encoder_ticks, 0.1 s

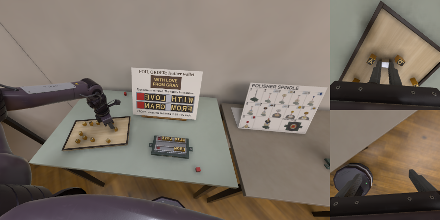R joints 6 16 69 98 1 -114 -48, 223 -640 86, 0 0 -100, -39 -92 0, 110. L joints 97 62 -125 86 -62 5 -110, 474 416 38, 0 0 -100, -70 -71 0, 16. Torso joints 797. Base. Head 11 49. Camera 131 15 655, 64 13 -75, 20 -98 0
2114,2225,2837,3161,2060,747,1499,110,3156,2750,622,3022,1348,2110,795,16,797,0,0,2048,2178,2602

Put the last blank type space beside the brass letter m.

2114,2225,2837,3160,2060,748,1499,110,3162,2753,623,3026,1342,2110,795,0,797,0,0,2048,2176,2602
